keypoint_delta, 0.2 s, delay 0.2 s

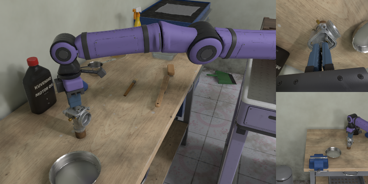R -215 470 663, 0 100 0, 47 0 -88, 6. Camera 622, 0 55 84, 100 1 0

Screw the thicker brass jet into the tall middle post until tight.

R501500499495499508503499493
